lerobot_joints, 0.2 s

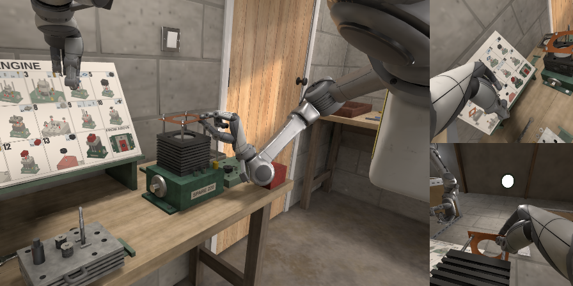R joints 59 40 -105 83 -90 -98 155, 605 -56 246, 82 54 21, -18 -10 98, 0, tips 18 47 131, 19 58 133, 7 49 68, -12 47 60. L joints 111 78 -114 116 82 -35 41, 665 272 343, 0 0 -100, -91 42 0, 14, tips 16 -29 123, 18 -72 124, 7 -47 80, -11 -43 71. Torso joints 692. Base. Camera 42 512 422, 64 -71 -29, -73 -68 6
{"right_j1.pos": 59.4, "right_j2.pos": 39.9, "right_j3.pos": -105.4, "right_j4.pos": 83.3, "right_j5.pos": -90.0, "right_j6.pos": -97.7, "right_j7.pos": 155.2, "right_grip.pos": 0, "right_thumb_x.pos": 18.2, "right_thumb_y.pos": 46.6, "right_thumb_z.pos": 131.3, "right_index_x.pos": 18.6, "right_index_y.pos": 57.6, "right_index_z.pos": 133.1, "right_middle_x.pos": 7.1, "right_middle_y.pos": 48.6, "right_middle_z.pos": 67.8, "right_ring_x.pos": -11.6, "right_ring_y.pos": 47.0, "right_ring_z.pos": 60.1, "left_j1.pos": 110.7, "left_j2.pos": 77.9, "left_j3.pos": -114.0, "left_j4.pos": 115.9, "left_j5.pos": 82.1, "left_j6.pos": -35.2, "left_j7.pos": 41.3, "left_grip.pos": 14, "left_thumb_x.pos": 16.1, "left_thumb_y.pos": -29.2, "left_thumb_z.pos": 122.6, "left_index_x.pos": 17.6, "left_index_y.pos": -72.1, "left_index_z.pos": 123.5, "left_middle_x.pos": 6.8, "left_middle_y.pos": -46.9, "left_middle_z.pos": 79.8, "left_ring_x.pos": -11.0, "left_ring_y.pos": -43.3, "left_ring_z.pos": 70.9, "t1.pos": 691.6, "forward.pos": 0.0, "left.pos": 0.0, "turn_left.pos": 0.0}

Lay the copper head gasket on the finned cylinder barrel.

{"right_j1.pos": 59.2, "right_j2.pos": 39.8, "right_j3.pos": -105.4, "right_j4.pos": 83.0, "right_j5.pos": -90.0, "right_j6.pos": -97.8, "right_j7.pos": 155.3, "right_grip.pos": 0, "right_thumb_x.pos": 18.2, "right_thumb_y.pos": 72.7, "right_thumb_z.pos": 118.2, "right_index_x.pos": 24.4, "right_index_y.pos": 26.6, "right_index_z.pos": 113.1, "right_middle_x.pos": 7.0, "right_middle_y.pos": 48.3, "right_middle_z.pos": 67.5, "right_ring_x.pos": -11.6, "right_ring_y.pos": 47.1, "right_ring_z.pos": 60.1, "left_j1.pos": 110.8, "left_j2.pos": 77.9, "left_j3.pos": -114.0, "left_j4.pos": 116.0, "left_j5.pos": 82.1, "left_j6.pos": -35.2, "left_j7.pos": 41.3, "left_grip.pos": 13, "left_thumb_x.pos": 15.8, "left_thumb_y.pos": -29.2, "left_thumb_z.pos": 122.6, "left_index_x.pos": 17.6, "left_index_y.pos": -71.6, "left_index_z.pos": 123.4, "left_middle_x.pos": 6.8, "left_middle_y.pos": -47.0, "left_middle_z.pos": 80.0, "left_ring_x.pos": -11.1, "left_ring_y.pos": -43.7, "left_ring_z.pos": 70.1, "t1.pos": 691.6, "forward.pos": 0.0, "left.pos": -0.1, "turn_left.pos": 0.0}
